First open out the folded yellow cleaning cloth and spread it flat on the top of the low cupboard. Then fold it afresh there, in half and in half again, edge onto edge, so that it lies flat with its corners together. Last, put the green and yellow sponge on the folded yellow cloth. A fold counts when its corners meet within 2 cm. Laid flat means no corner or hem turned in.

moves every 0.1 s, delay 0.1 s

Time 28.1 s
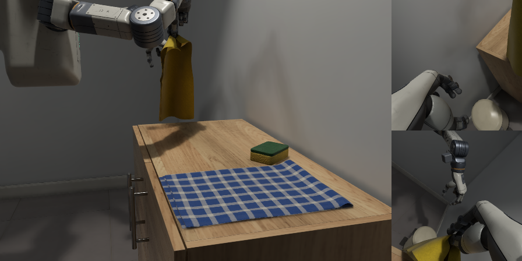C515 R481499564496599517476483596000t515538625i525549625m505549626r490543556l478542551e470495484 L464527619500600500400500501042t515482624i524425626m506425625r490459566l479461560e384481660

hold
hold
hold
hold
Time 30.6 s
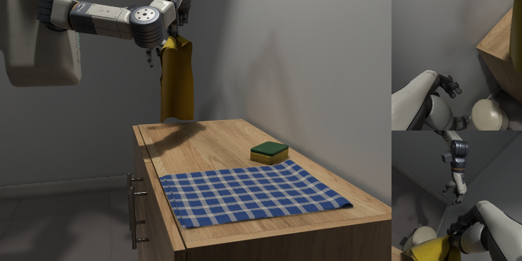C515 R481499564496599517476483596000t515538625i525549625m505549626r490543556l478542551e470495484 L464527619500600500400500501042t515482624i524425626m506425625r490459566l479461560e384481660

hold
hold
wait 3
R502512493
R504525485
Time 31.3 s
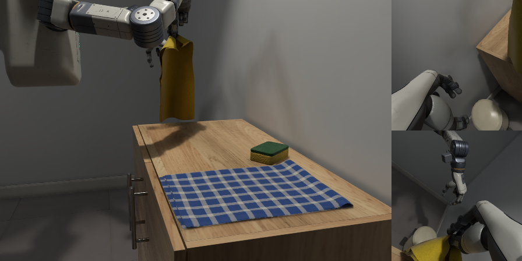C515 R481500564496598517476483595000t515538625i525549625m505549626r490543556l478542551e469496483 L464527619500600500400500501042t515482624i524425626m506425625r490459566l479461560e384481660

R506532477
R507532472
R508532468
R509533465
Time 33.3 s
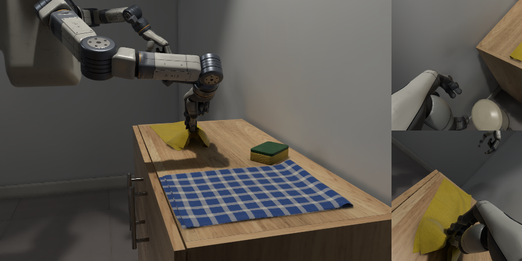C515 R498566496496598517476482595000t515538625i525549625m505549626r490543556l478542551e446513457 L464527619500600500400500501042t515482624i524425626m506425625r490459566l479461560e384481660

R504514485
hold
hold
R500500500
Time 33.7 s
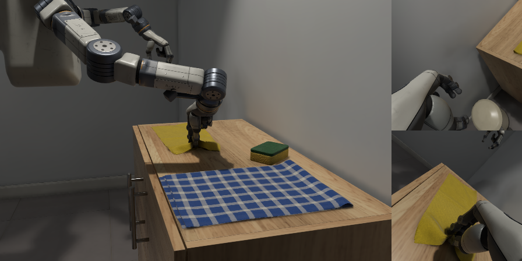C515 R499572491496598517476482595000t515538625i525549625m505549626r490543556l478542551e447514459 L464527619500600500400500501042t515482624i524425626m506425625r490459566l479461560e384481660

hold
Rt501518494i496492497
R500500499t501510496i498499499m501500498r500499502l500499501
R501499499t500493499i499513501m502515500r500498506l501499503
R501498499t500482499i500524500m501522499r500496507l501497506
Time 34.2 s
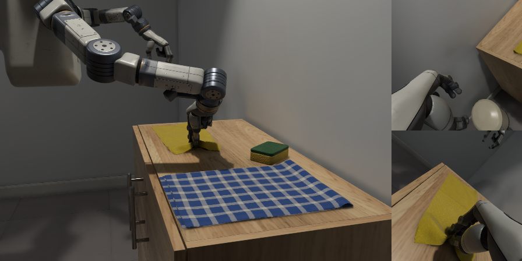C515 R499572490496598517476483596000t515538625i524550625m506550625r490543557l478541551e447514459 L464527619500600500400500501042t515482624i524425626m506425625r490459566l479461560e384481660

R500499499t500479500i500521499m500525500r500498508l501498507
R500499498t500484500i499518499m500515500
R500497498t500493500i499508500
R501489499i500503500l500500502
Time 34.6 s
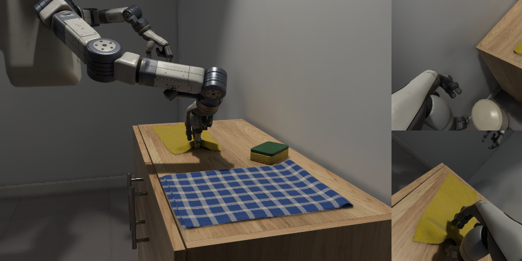C515 R499571490496598517476483596040t515519624i524574625m506575625r490540565l479539558e448514459 L464527619500600500400500501042t515482624i524425626m506425625r490459566l479461560e384481660

R500481500r500500501l500500501
R498477500
R496478500500501500500t500501500
R494484500500506500500e488490484
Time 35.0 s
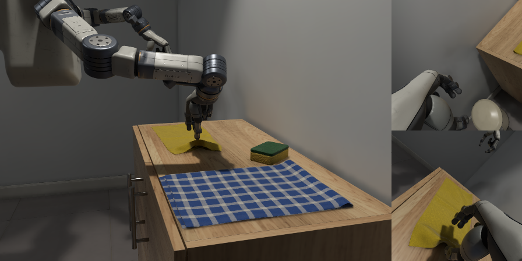C515 R499563490496598517476483596042t515518624i524575625m507575625r490540566l479539560e446511456 L464527619500600500400500501042t515482624i524425626m506425625r490459566l479461560e384481660

R493490500501512500500e481489480
R493494500501515500500
R493495501501516500500
R491496501502516500500
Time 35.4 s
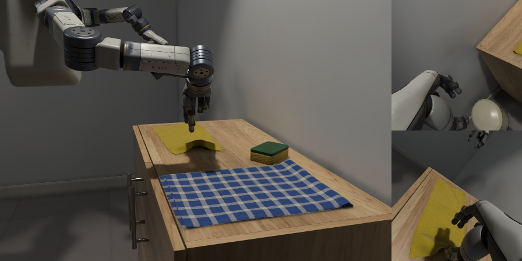C515 R496558490500598518497482598041t515519624i524575625m507575625r490540566l479539560e436505446 L464527619500600500400500501042t515482624i524425626m506425625r490459566l479461560e384481660

R490497500502516500500
R490497500501516500500
R491496501501516499500
R491496501502516499500
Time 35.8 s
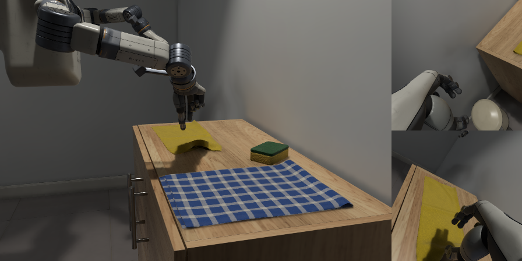C515 R492557490505598519521480596041t515519624i524575625m507575625r490540566l479539560e427493439 L464527619500600500400500501042t515482624i524425626m506425625r490459566l479461560e384481660

R491497501501515500500
R495499500500509500500
hold
hold
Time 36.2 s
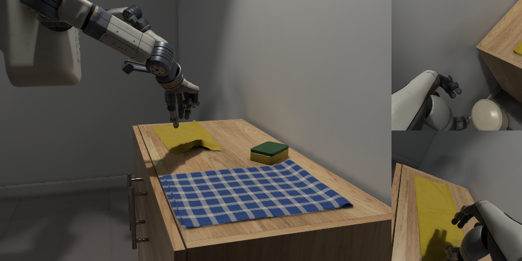C515 R489556490508598519535479591041t515519624i524575625m507575625r490540566l479539560e426480438 L464527619500600500400500501042t515482624i524425626m506425625r490459566l479461560e384481660

R500500500
R499500500500501500500 L500501497
R497503501501506500500 L500510480500498498500
R496505501501512500500 L500519462501496496500
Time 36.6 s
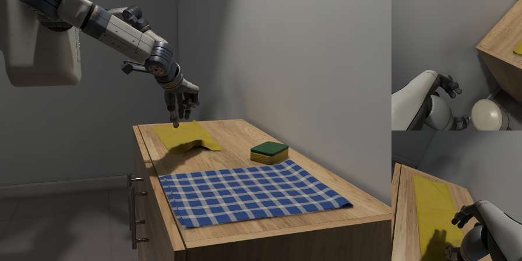C515 R489556490508598520538479590041t515519624i524575625m507575625r490540566l479539560e426479438 L464529616501600500400501500042t515482624i524425626m506425625r490459566l479461560e386481660

R495507501500515499500 L500523453501496495500e542500495
R494507500500516499500 L500524452500496494500
R493507500501516500500 L500523452500496494500
R494506501501516500500 L500523452500495494500
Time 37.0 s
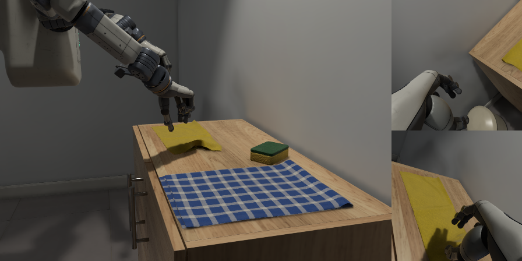C515 R486559490513598517558478578041t515519624i524575625m507575625r490540566l479539560e422475438 L464540595509600502401509495042t515482624i524425626m506425625r490459566l479461560e407483655

R494507502501515500500 L501523452500495494500
R494508501500515499500 L501523452500496495500e557526458
R493508501500515499500 L500523452500496495500e550528451
R493507501501515500500 L500523452500496495500e540532446
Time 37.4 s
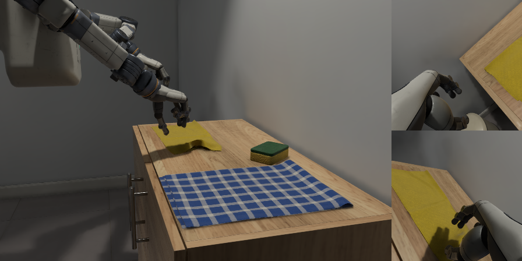C515 R484562491517597515573477565041t515519624i524575625m507575625r490540566l479539560e419477437 L464549576515599503402516489042t515482624i524425626m506425625r490459566l479461560e427491643

R494507501501515500500 L500524452500496495500e530535443
R494508502500515500500 L499524452500496495500e522532443
R494507502500515499500e505502501 L499527454500497496500e513529446
R494506501501515499500 L499529458e505525455
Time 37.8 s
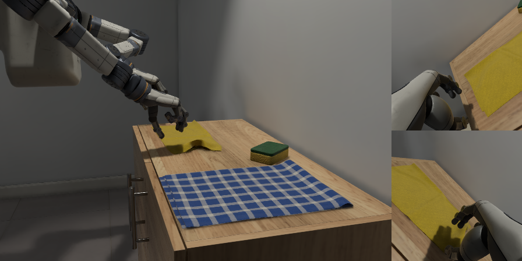C515 R482565492521597511585477547041t515519624i524575625m507575625r490540566l479539560e416480436 L464559555523597504404523483042t515482624i524425626m506425625r490459566l479461560e441506618

R496504501501509500500 L499519475
hold
L500500500
hold
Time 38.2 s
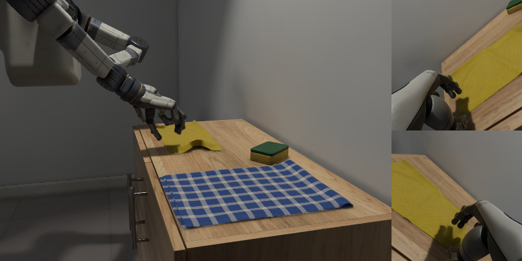C515 R481566492522597510590476537041t515519624i524575625m507575625r490540566l479539560e418480436 L464566546524597505405524483042t515482624i524425626m506425625r490459566l479461560e442513605

R500502499 L501501500
R500508499 L502508501
R499514500 L503514502
R500513500 L502513502
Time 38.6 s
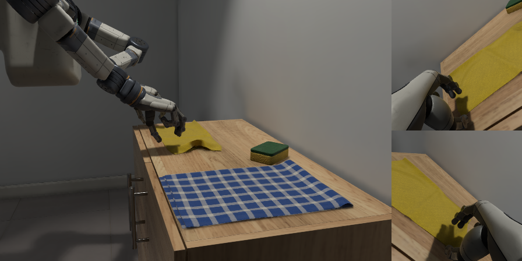C515 R480568492522597509590476537041t515519624i524575625m507575625r490540566l479539560e419481436 L465568547524597505404524483042t515482624i524425626m506425625r490459566l479461560e442513606

R500509500 L501509500
R500507500 L500507500
R500506500 L500506500
hold
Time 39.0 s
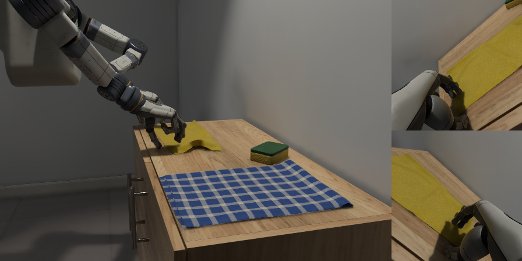C515 R480572492522597510590476537041t515519624i524575625m507575625r490540566l479539560e421484437 L465572547524597504404524483041t515481624i524425626m506425625r490459566l479461560e441515606

hold
Rt500499500
hold
R500502500 Lt500501501
R500503500
R500504500
hold
R501504500t500498501
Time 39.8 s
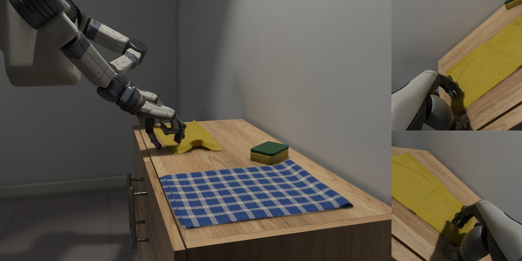C515 R480572492522597510590476537040t515520624i524575625m507575625r490540566l479539560e421484437 L465572547524597504404524483041t515481625i524425626m506425625r490459566l479461560e441515606

Rt500497501 Lt501502500
hold
Rt500496501
R501501500 L500500501
R501498500 L501498501
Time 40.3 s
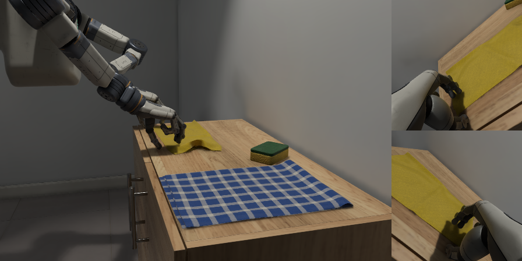C515 R480572492522597509590476537040t515520624i524575625m507575625r490540566l479539560e421484437 L465572547524597504404524483041t515481624i524425626m506425625r490459566l479461560e441515606

R503498501 L504498500
R505498502t500497500 L505498500
R505499502t500500499 L504499501t499499500
Rt500502499
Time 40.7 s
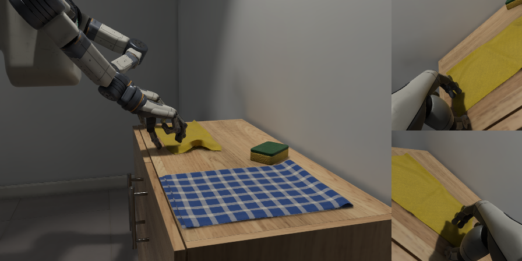C515 R482572492522597510590476537044t515516625i524575625m507575625r490540566l479539560e422484437 L466571547524597504404524483042t516482625i524425626m506425625r490459566l479461560e441515607

L500500500
hold
L500500500
R503500502 L504500501e502496500
R507500503 L508500502e503495501
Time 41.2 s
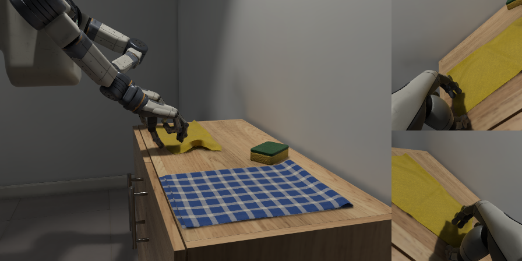C515 R482572493522597510590476537042t515518624i524575625m507575625r490540566l479539560e422485437 L467571547524597505404524483041t515481624i524425626m506425625r490459566l479461560e442514607

R510500504 L510501501e502496502
R510500504 L510500502
R509500503 L510500502
R509500504 L510500502
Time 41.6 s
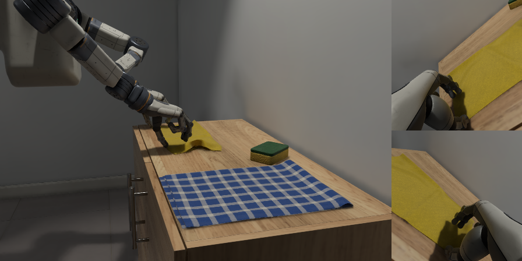C515 R486572494522597510590476537042t515518624i524575625m507575625r490540566l479539560e424487438 L471571548524597505404524483041t515481624i524425626m506425625r490459566l479461560e442512608

R510500504 L510500502
R509500503 L509500501
R505500502 L505501501
hold
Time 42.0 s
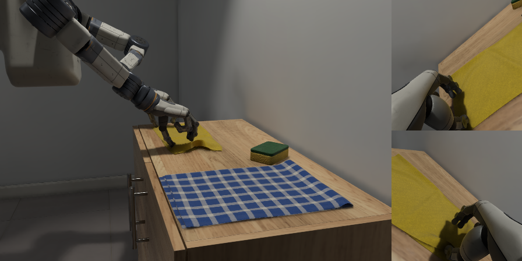C515 R489572496522597510590476537042t515518624i524575625m507575625r490540566l479539560e426488438 L475571549524597505404524483041t515481624i524425626m506425625r490459566l479461560e442512608

hold
L500500500
L499500500
L492499499
L484498497
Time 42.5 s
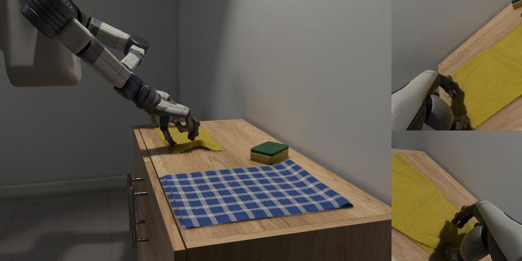C515 R490572496522597510590476537042t515518624i524575625m507575625r490540566l479539560e426488438 L474571549524597505404524483041t515481624i524425626m506425625r490459566l479461560e442512608

L481498496e500503495
L481499496e500503495
L488501498
L496503499
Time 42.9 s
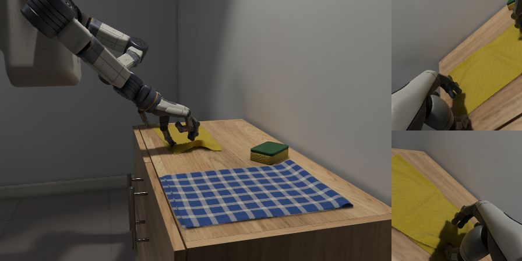C515 R490572496522597510590476537042t515518624i524575625m507575625r490540566l479539560e426488438 L467571547524597504405524483041t515481624i524425626m506425625r490459566l479461560e442514606

L503503500
L507502501
L510500502
L511500502
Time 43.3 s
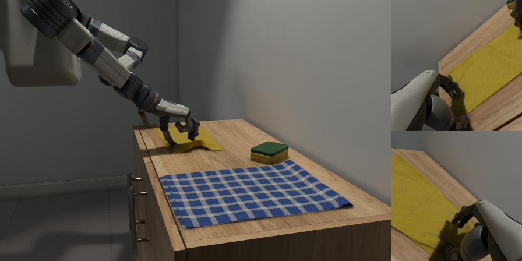C515 R490572496522597509590476537042t515518624i524575625m507575625r490540566l479539560e426488438 L468572547524597505404524483041t515481624i524425626m506425625r490459566l479461560e442514607

L510500502
L511500502
L511500502
L510500502
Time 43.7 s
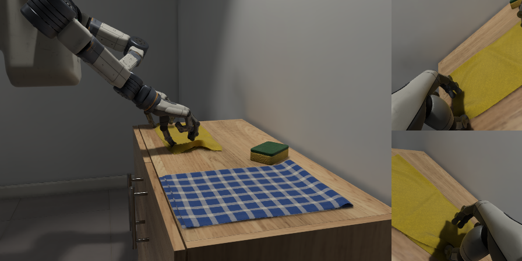C515 R490572496522597509590476537042t515518624i524575625m507575625r490540566l479539560e426488438 L473572548524597505404524483041t515481624i524425626m506425625r490459566l479461560e442513608

hold
hold
L500500500
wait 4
L501499500
L502499500
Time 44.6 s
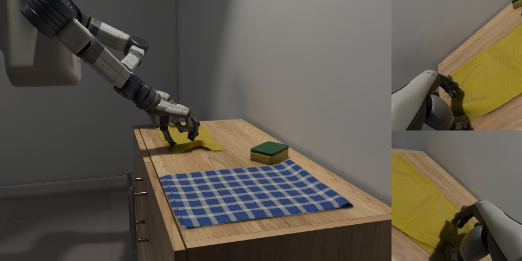C515 R490572496522597509590476537042t515518624i524575625m507575625r490540566l479539560e426488438 L475572549524597505404524483041t515481624i524425626m506425625r490459566l479461560e442512608

L503500500
L503501501e502496500
hold
hold
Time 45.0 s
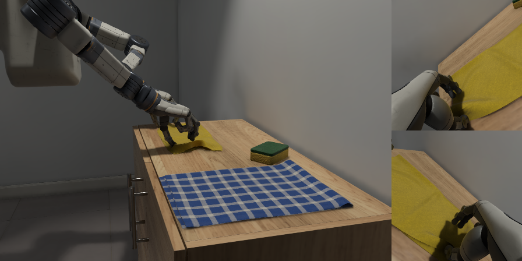C515 R490572496522597510590476537042t515518624i524575625m507575625r490540566l479539560e426488438 L476572549524597505404524483041t515481624i524425626m506425625r490459566l479461560e443511608

hold
hold
L500499500
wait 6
L496500499
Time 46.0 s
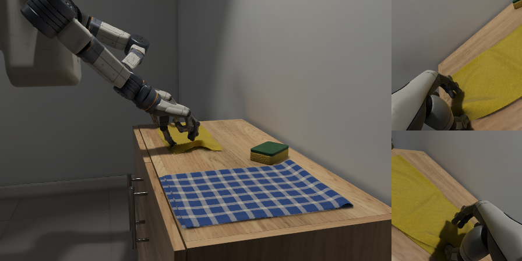C515 R490572496522597509590476537042t515518624i524575625m507575625r490540566l479539560e426488438 L476571549524597505404524483041t515481624i524425626m506425625r490459566l479461560e443511608

L492499498
L492499498
L496500499
hold
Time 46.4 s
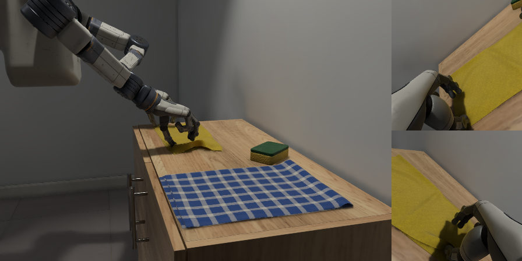C515 R490572496522597509590476537042t515518624i524575625m507575625r490540566l479539560e426488438 L474571548524597505405524483041t515481624i524425626m506425625r490459566l479461560e442512608

hold
Rt500504500i500495500m500495500
hold
Rt500504500m500495500
Rt500504500i500495500m500495500
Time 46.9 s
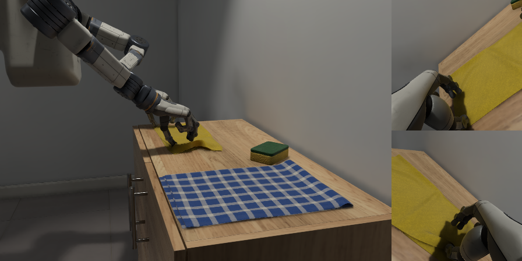C515 R490572496522597509590476537035t515521624i524570625m507571625r490540566l479539560e426488438 L474571548524597505404524483041t515481624i524425626m506425625r490459566l479461560e442512608

Ri500495500m500495500
Rt500504500i500495500m500495500
Rt500504500i500495500m500495500
Rt500504500i500495500m500495500
